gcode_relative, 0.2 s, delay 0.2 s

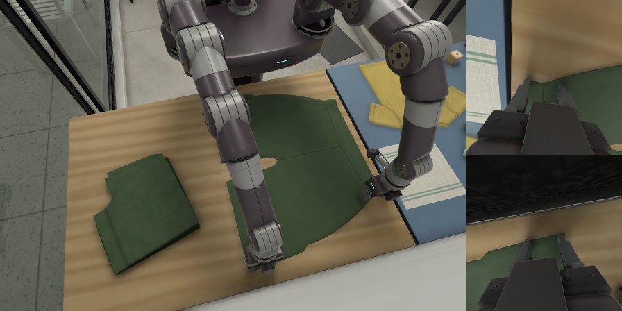R 651 -120 17, 18 1 -98, 1 -100 -1, 54. L 538 276 15, 1 0 -100, 0 -100 0, 54. Base. Camera 701 -211 841, -44 10 -89, 24 97 -1

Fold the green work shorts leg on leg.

T1 G91 G1 X0.5 Y3.0 Z-0.6 A0.0 B0.0 C0.0 S39.0
T2 G91 G1 X0.1 Y-2.9 Z0.0 A0.0 B0.1 C0.0 S39.0
